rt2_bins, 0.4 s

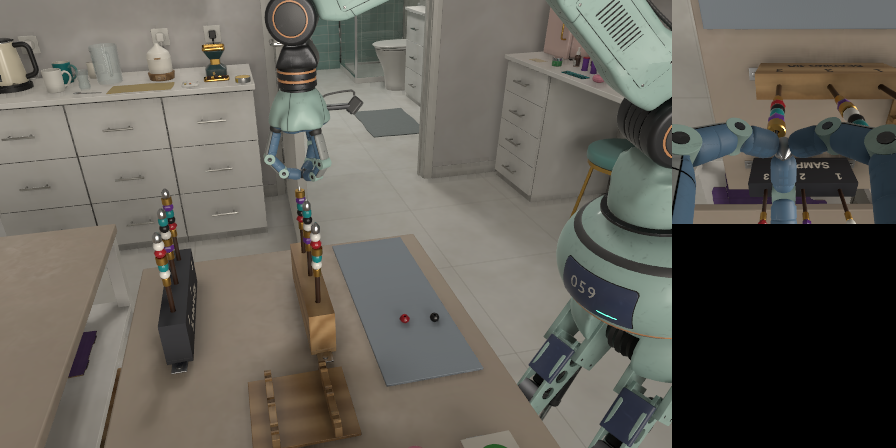R 495 -269 218, 0 0 -100, 73 68 0, 8, tips 0 -13 132, 11 6 132, -9 5 132. Base. Camera 816 456 562, -41 -78 -48, -88 48 -3

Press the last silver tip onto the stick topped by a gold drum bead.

0 131 122 129 128 128 128 255 128 128 128 128 128 128 128 128 128 128 128 128
